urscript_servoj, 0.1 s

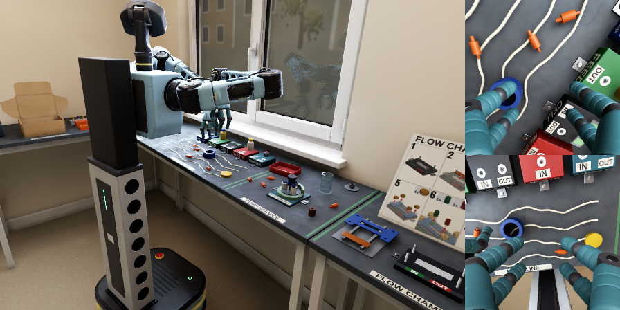R joints 103 46 -93 127 -79 90 9, 357 -116 184, 0 0 -100, -32 -95 -1, 42, tips 19 -29 131, 19 29 131, -19 29 131, -19 -29 131. L joints 116 12 -124 100 -67 60 94, 428 18 95, 0 0 -100, 94 34 0, 61, tips 19 39 132, 19 -38 131, -19 -38 131, -19 38 131. Torso joints 667. Base. Camera -590 -950 505, 73 59 -35, 63 -77 3
servoj([1.7937, 0.8007, -1.6185, 2.2139, -1.3852, 1.5628, 0.1623]) # right
rq_move(159) # right
set_thumb([0.019, -0.029, 0.131]) # right
set_index([0.019, 0.029, 0.131]) # right
set_middle([-0.019, 0.029, 0.131]) # right
set_ring([-0.019, -0.029, 0.131]) # right
servoj([2.0212, 0.2040, -2.1719, 1.7384, -1.1650, 1.0443, 1.6403]) # left
rq_move(116) # left
set_thumb([0.019, 0.039, 0.132]) # left
set_index([0.019, -0.038, 0.131]) # left
set_middle([-0.019, -0.038, 0.131]) # left
set_ring([-0.019, 0.038, 0.131]) # left
set_torso([0.667])
set_base([0.000, 0.000, 0.0000])

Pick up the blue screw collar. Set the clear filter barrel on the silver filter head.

servoj([1.7727, 1.0602, -1.6359, 2.2794, -1.4291, 1.5919, -0.0300]) # right
rq_move(160) # right
set_middle([-0.019, 0.030, 0.131]) # right
servoj([2.0278, 0.0479, -2.2016, 1.7789, -1.1611, 0.9377, 2.1515]) # left
rq_move(112) # left
set_index([0.019, -0.039, 0.131]) # left
set_middle([-0.019, -0.039, 0.131]) # left
set_ring([-0.019, 0.039, 0.131]) # left
set_base([0.000, 0.000, 0.0001])
